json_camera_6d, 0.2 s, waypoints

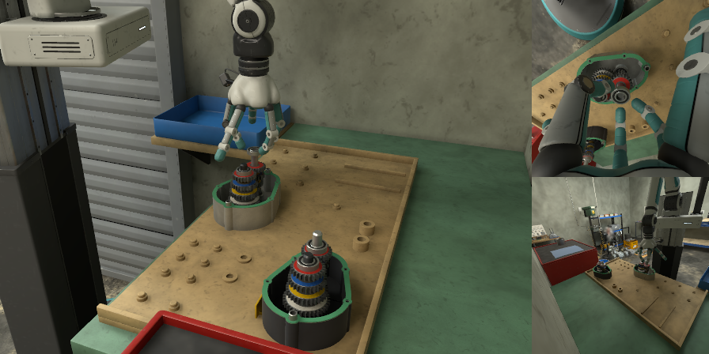R -24 -69 1002, 0 90 43, 97 11 -22, 38, tips 0 -27 147, 112 -37 129, 16 22 147, -16 22 147, -113 -37 129. Base. Camera 527, 0 -90 -43
{"arm": {"position": [-0.024, -0.069, 1.002], "rotation": [0.247, -0.414, 0.876, 0.969, 0.108, -0.223], "gripper": 0.038, "thumb": [0.000, -0.027, 0.147], "index": [0.112, -0.037, 0.129], "middle": [0.016, 0.022, 0.147], "ring": [-0.016, 0.022, 0.147], "little": [-0.113, -0.037, 0.129]}, "base": [0.000, 0.000, 0.000]}

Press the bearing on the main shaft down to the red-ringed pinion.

{"arm": {"position": [-0.024, -0.071, 1.000], "rotation": [0.247, -0.421, 0.873, 0.969, 0.104, -0.224], "gripper": 0.038, "thumb": [0.000, -0.027, 0.147], "index": [0.113, -0.037, 0.129], "middle": [0.016, 0.022, 0.147], "ring": [-0.016, 0.021, 0.147], "little": [-0.112, -0.037, 0.130]}, "base": [0.000, 0.000, 0.000]}
